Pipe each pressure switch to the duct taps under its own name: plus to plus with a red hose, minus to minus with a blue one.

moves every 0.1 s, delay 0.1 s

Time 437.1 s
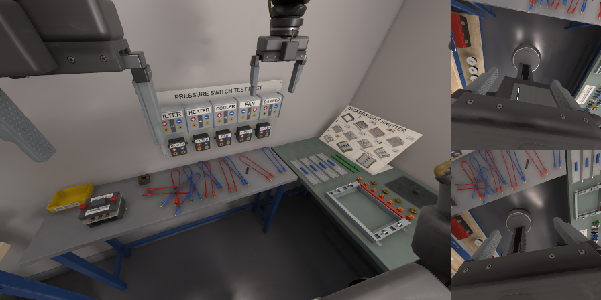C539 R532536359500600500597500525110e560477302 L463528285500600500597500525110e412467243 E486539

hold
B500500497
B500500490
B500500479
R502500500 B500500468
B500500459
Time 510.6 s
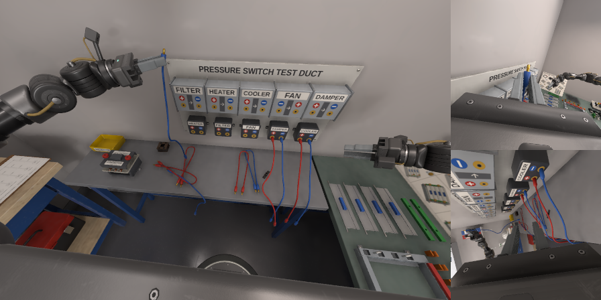C549 R609606341425543550547588495028e657558241 L455538371594487533533500406012e355558293 E506549

hold
hold
hold
hold
hold
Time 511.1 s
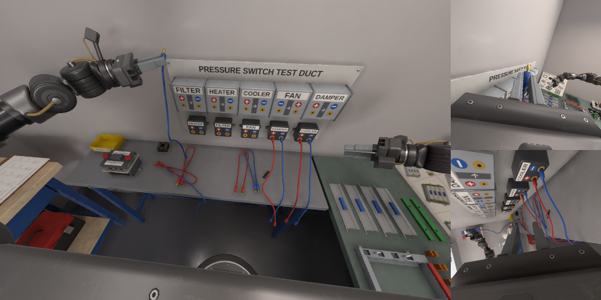C549 R609606341425543550547588495028e657558241 L455538371594487533533500406012e355558293 E506549

hold
hold
hold
hold
hold
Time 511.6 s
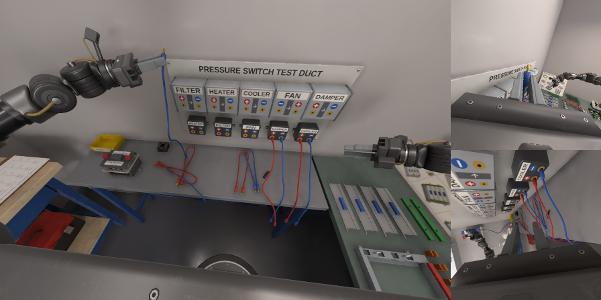C549 R609606341425543550547588495028e657558241 L455538371594487533533500406012e355558293 E506549

hold
hold
hold
hold
hold
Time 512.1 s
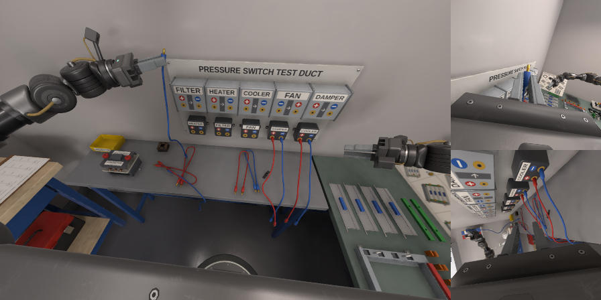C549 R609606341425543550547588495028e657558241 L455538371594487533533500406012e355558293 E506549

hold
hold
hold
hold
hold
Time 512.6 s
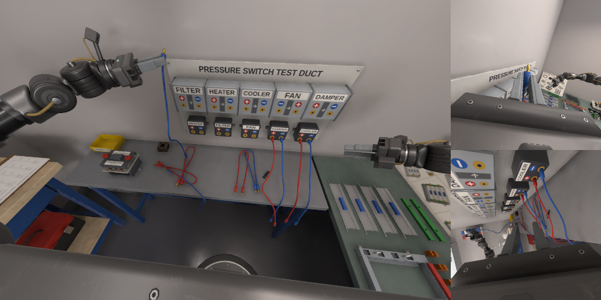C549 R609606341425543550547588495028e657558241 L455538371594487533533500406012e355558293 E506549

hold
hold
hold
L503500492
L507500483
L512500472
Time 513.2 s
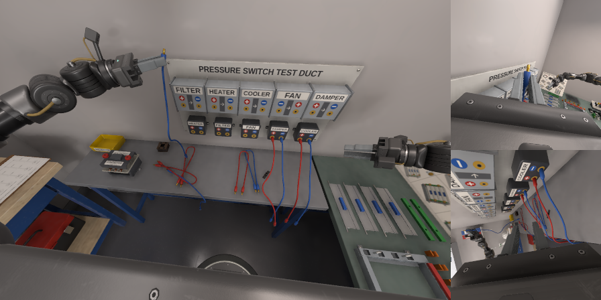C549 R609606341425543550547588495028e657558241 L456538370594487533533500406012e355559293 E506549

L518500461498501500500
L528500450493503501500
L538502444487505502500
L551508450479508503500e511491518
L558516462471509505500e522489535
